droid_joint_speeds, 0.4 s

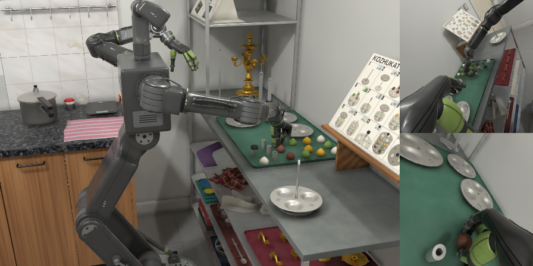R joints 78 8 -100 61 74 -37 18, 597 61 21, 2 2 -100, 72 69 2, 28, tips 15 24 124, 24 66 125, 6 68 125, -10 40 64, -21 39 57. L joints 78 129 -54 134 140 -64 -36, 231 345 313, 12 -11 -99, -72 67 -16, 96, tips 15 12 123, 21 -106 124, 4 -106 125, -13 -107 122, -28 -104 102. Torso joints 457. Base. Camera -121 -1633 800, 20 91 -37, 98 -22 -1

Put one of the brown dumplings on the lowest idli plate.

[0.19, 0.14, -0.01, 0.26, 0.06, -0.11, 0.09, 0.89, 0.000, 0.003, -0.001, -0.001, -0.007, -0.001, 0.000, -0.005, -0.002, 0.000, 0.000, -0.010, 0.000, 0.003, -0.006, 0.00, 0.01, -0.01, 0.01, 0.00, 0.00, 0.00, 0.00, 0.000, 0.000, 0.000, 0.000, 0.000, 0.000, 0.000, 0.000, 0.000, 0.000, 0.000, 0.000, 0.000, 0.000, 0.000, 0.002, 0.000, 0.000, 0.000]
